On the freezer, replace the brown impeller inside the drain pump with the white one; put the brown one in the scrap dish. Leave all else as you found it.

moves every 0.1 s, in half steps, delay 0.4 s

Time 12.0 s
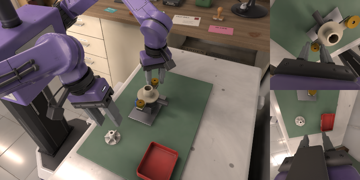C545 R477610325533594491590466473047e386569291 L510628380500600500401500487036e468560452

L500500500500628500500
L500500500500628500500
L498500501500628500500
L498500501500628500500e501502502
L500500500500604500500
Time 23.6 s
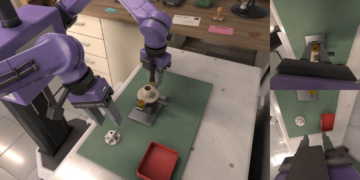C545 R477610325533594491590466473047e386569291 L510628380500600500578500438025e462555447

L500498500500374500500
L500498500500380500500
L500498500500418500500
L500498500500460500500
hold
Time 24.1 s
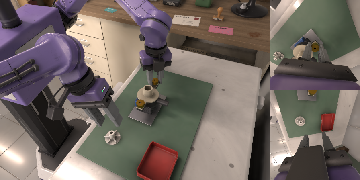C545 R477610325533594491590466473047e386569291 L510628380500600500595500533025e458553443

L500498500500498500500
hold
L500498500500500500511
hold
hold
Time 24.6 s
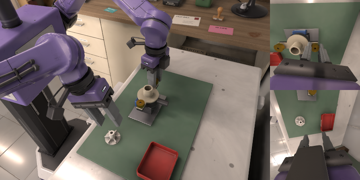C545 R477610325533594491590466473047e386569291 L510628380500600500562500578025e456552441

hold
L498500501500508500500
L498500501500544500500e502500503
L498500501500586500500
L500500500500616500500
L500500500500626500500
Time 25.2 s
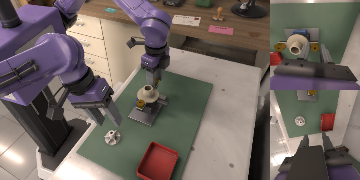C545 R477610325533594491590466473047e386569291 L510627380500600500562500578036e456552441

L501500502500628500500
L501500502500628500500
L500500500500628500500e516510513
L500500500500628500500
L500500500500628500500
